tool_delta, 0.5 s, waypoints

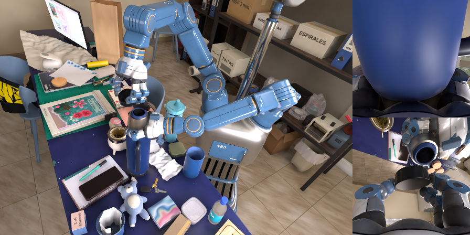R -106 405 549, -14 93 -33, 83 -8 -56, 45, tips 0 -35 115, 15 38 118, -16 27 116. L -87 535 549, -97 21 14, -14 0 -99, 49, tips 0 36 115, 15 -44 117, -16 -27 117. Camera 800, 8 66 75, 99 -13 0

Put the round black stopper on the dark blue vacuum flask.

R514530481497501494485t500517494i496481494m505490495 L500500500500500500485t500481493i500516497m502513495
